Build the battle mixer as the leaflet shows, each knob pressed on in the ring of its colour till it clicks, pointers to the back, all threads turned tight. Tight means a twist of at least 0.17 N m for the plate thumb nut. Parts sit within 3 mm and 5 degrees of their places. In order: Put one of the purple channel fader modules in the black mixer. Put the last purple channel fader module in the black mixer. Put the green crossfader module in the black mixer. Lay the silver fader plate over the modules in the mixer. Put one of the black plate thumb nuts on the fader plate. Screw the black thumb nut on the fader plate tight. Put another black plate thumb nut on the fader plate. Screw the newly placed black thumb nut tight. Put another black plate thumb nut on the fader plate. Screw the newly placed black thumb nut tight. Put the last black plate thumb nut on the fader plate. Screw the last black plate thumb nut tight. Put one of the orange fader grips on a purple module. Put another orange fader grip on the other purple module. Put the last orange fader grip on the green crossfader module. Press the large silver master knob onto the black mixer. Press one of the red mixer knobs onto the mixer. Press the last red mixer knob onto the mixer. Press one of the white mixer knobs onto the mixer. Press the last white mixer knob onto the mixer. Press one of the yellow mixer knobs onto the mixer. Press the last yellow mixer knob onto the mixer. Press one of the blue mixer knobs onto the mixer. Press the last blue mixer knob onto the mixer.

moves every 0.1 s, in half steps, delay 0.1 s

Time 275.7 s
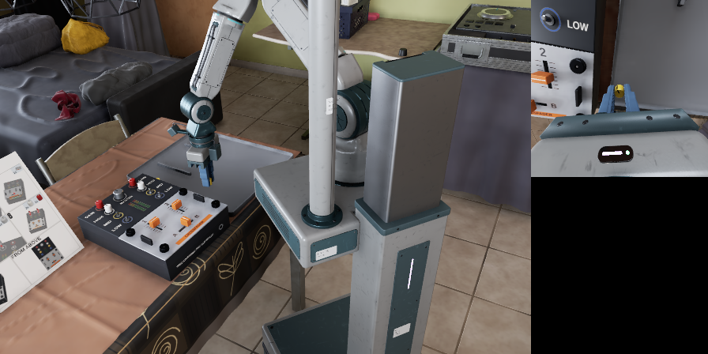C534 R444687526500600500535500594017e492557547

R384484482500554500500
R385490484501552502500
R399494485501548502500
R415498486501540502500
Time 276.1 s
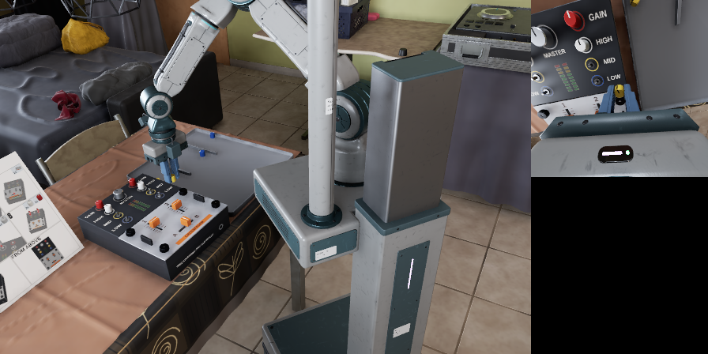C534 R419682523500600500568500573017e481563542

R443504491501526502500
R472510497501512502500
R491506500501504502500
R498502501500502500500
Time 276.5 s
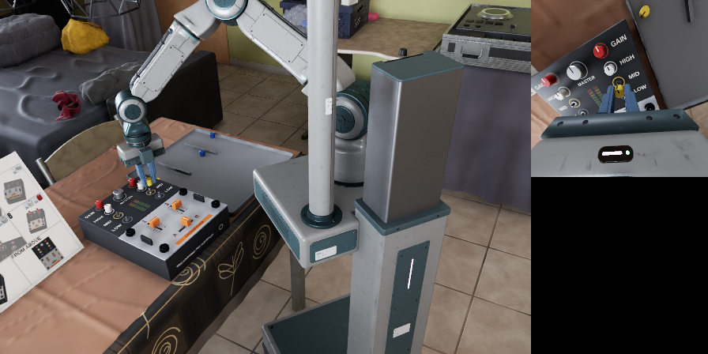C534 R406683520500600500582500557017e473569538

R500500500
hold
hold
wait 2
R500508500
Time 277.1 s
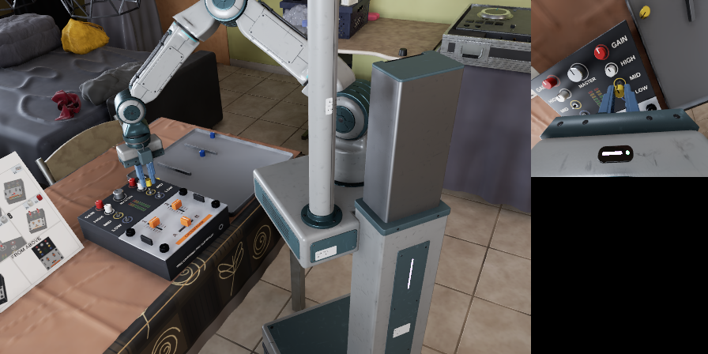C534 R406684521500600500583500556017e473570538

R502516499
R502518499
R501516502
R501516502
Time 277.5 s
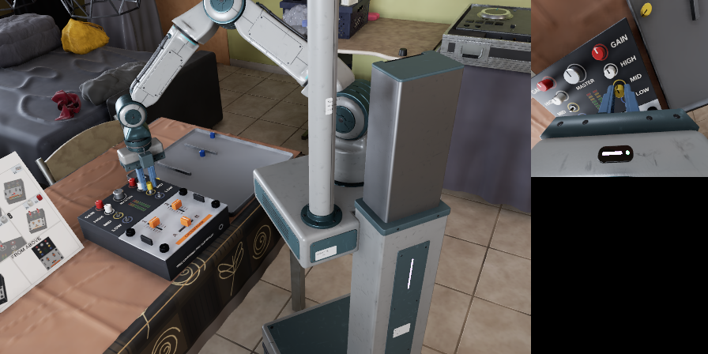C534 R406687520500600500583500556017e472571538

R500514500
R500508500
hold
hold
R500506500
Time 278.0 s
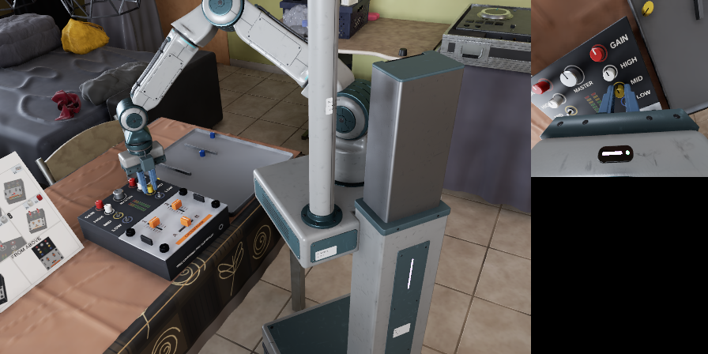C534 R406689521500600500583500556017e471572538

R500510500
R500516500
R500520500
hold
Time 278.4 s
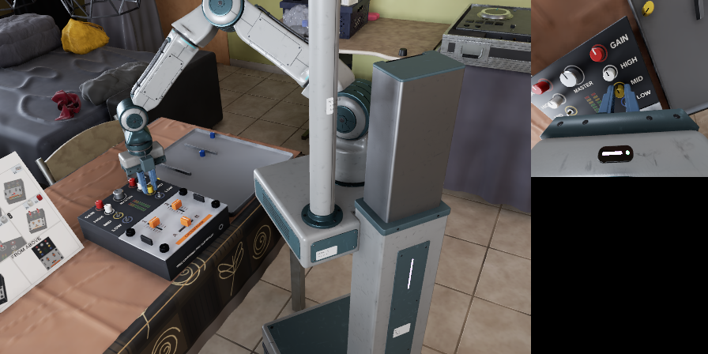C534 R406689520499600500583500556017e470573538

hold
R500512500
R500506500
R500500500
R500496500
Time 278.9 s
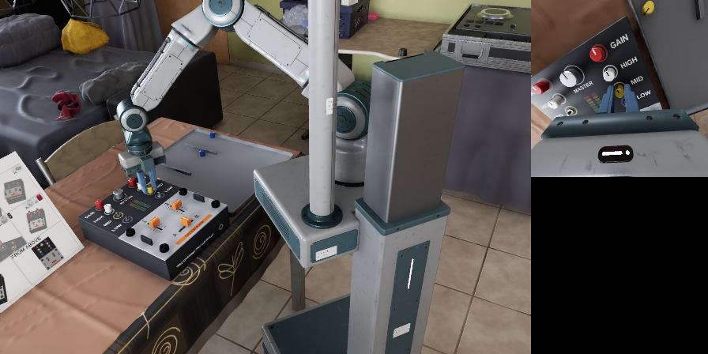C534 R406689520500600500583500556017e471573538

hold
hold
R500496500500500500513
hold
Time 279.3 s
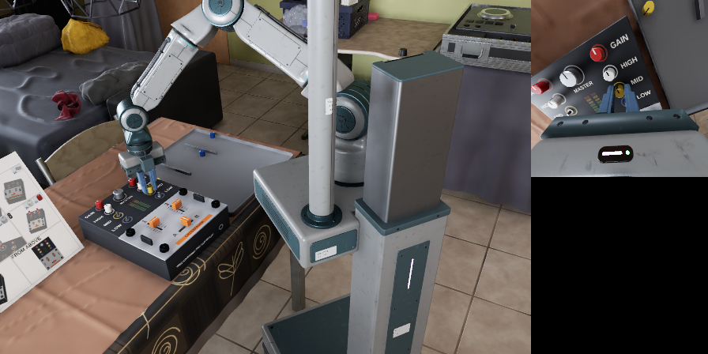C534 R406689520500600500583500556018e471573538

hold
hold
R503494501
R503480501
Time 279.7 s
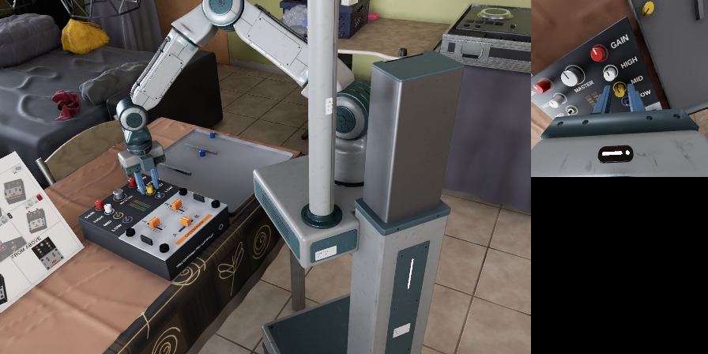C534 R406689520500600500583500556030e471572538

R500468509500508500500
R497464521500522500500
R494474545500540500500
R492498570500562500500
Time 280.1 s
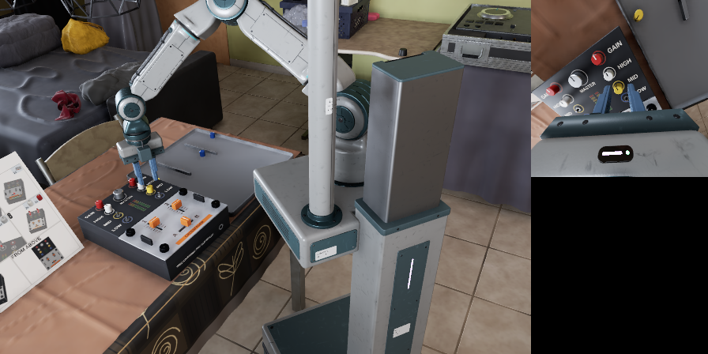C534 R405682524499600500589501546030e473569538

R489514586498578501500
R488520594498586501500
R488522594500586500500
R487524587502580499500
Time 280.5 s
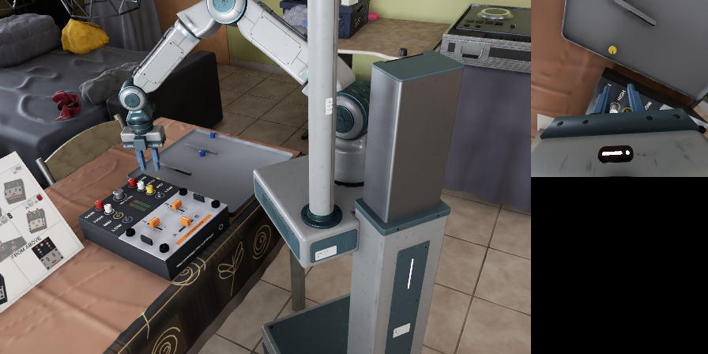C534 R403685545500600499598500480030e473573543

R489538569500562500500
R494556540501538502500
R498560519501518502500
R500546504
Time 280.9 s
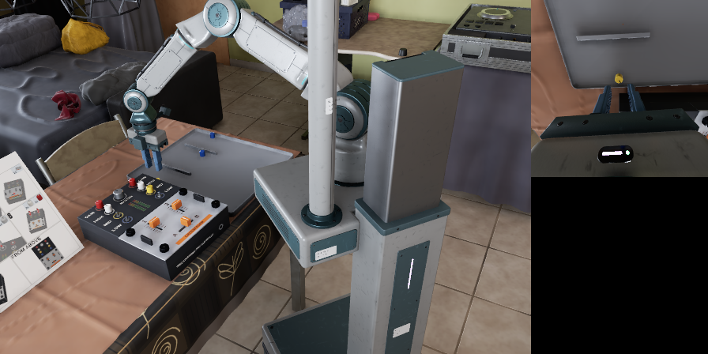C534 R401696556499600499586500449030e469582546

R501526502
hold
hold
hold
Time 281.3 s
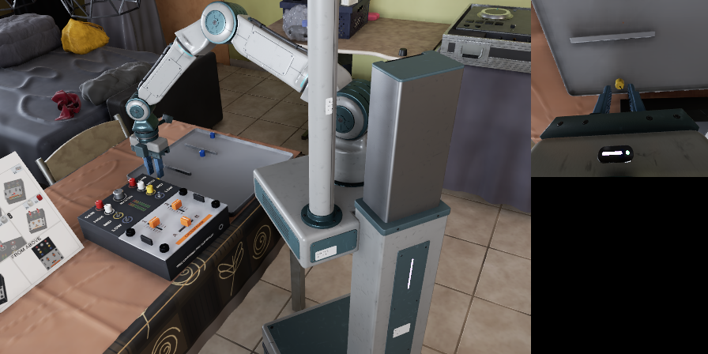C534 R401700556499600500586500449030e468584546

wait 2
R500506500
R500514500
R500526500
R499530498
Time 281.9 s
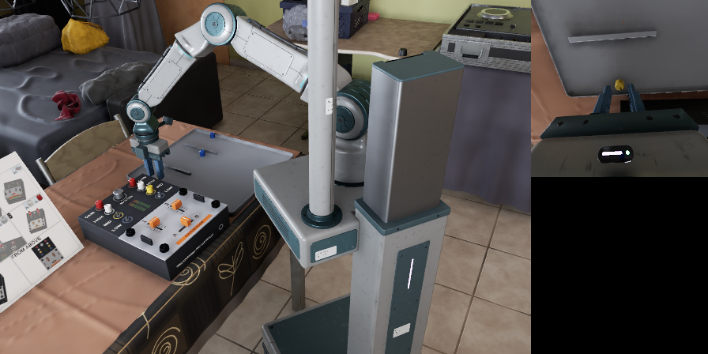C534 R401702556499600500586501449030e468585546

R499526498499498498500
R500518500
R500508500500500500500
hold
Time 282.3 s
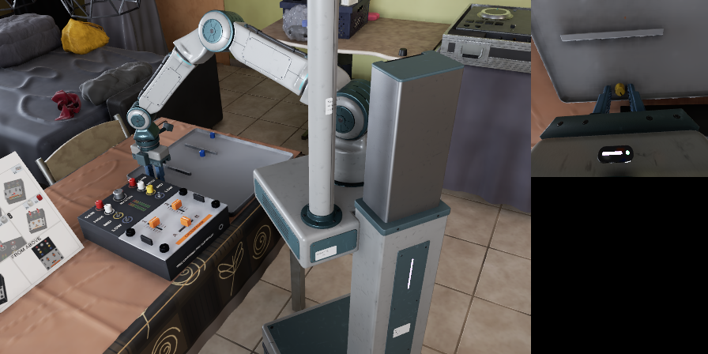C534 R401707556500600499587500450030e466589546

R500500500
hold
R500500500500500500471
R502500499
hold
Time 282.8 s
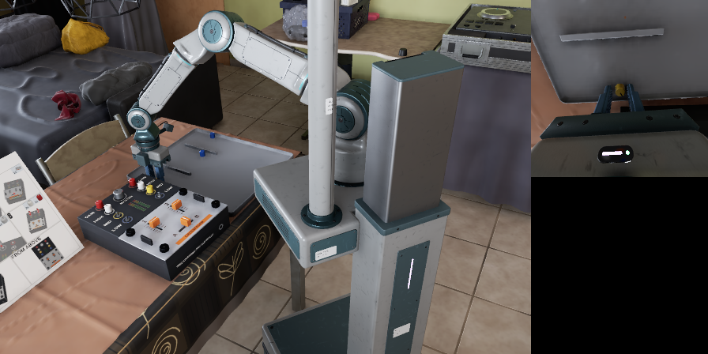C534 R401707556500600499587500450017e466589546

hold
R500498500
R500486500
R500470500
